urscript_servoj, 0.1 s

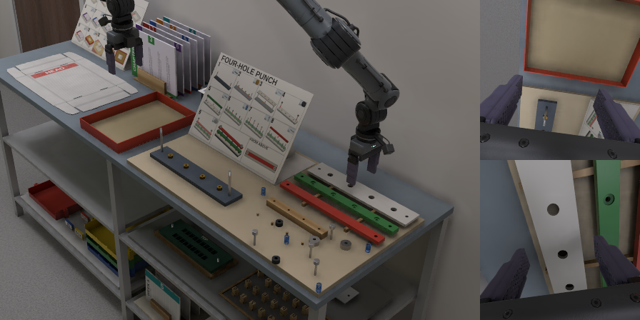R joints 17 53 -53 65 -48 -19 -10, 341 -476 98, 0 1 -100, -100 -1 0, 85. L joints -44 78 -43 139 -4 -57 -5, 41 291 266, 0 0 -100, 100 0 0, 94. Torso joints 735. Base. Camera -1023 -1421 1145, 58 62 -53, 74 -67 2
servoj([0.3028, 0.9235, -0.9252, 1.1308, -0.8359, -0.3386, -0.1780]) # right
rq_move(24) # right
servoj([-0.7659, 1.3645, -0.7552, 2.4187, -0.0662, -0.9941, -0.0958]) # left
rq_move(0) # left
set_torso([0.735])
set_base([0.000, 0.000, 0.0000])

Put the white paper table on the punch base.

servoj([0.3184, 0.8824, -0.9401, 1.0485, -0.8082, -0.3247, -0.2220]) # right
servoj([-0.7652, 1.3637, -0.7548, 2.4181, -0.0687, -0.9934, -0.0942]) # left
set_base([0.000, 0.000, 0.0004])
